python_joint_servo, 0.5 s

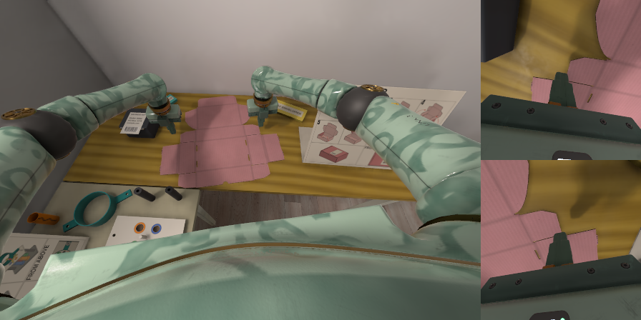R joints 73 17 -86 54 99 -93 69, 574 -163 838, -1 -6 -100, -3 -100 6, 0. L joints 78 20 -95 51 106 -86 56, 587 214 837, -1 5 -100, -3 -100 -5, 0. Torso joints 361. Base. Head -8 62. Camera 122 -9 1378, 47 -7 -88, -14 -99 0
right.servo_j([1.282, 0.290, -1.501, 0.946, 1.733, -1.623, 1.206])
right.gripper.move(0.000)
left.servo_j([1.357, 0.355, -1.657, 0.882, 1.858, -1.503, 0.981])
left.gripper.move(0.000)
torso.move(0.361)
base.move(0.000, 0.000, 0.000)
head.move(-0.141, 1.081)

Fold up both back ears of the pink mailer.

right.servo_j([1.284, 0.286, -1.499, 0.929, 1.724, -1.615, 1.191])
left.servo_j([1.357, 0.348, -1.655, 0.864, 1.855, -1.501, 0.969])
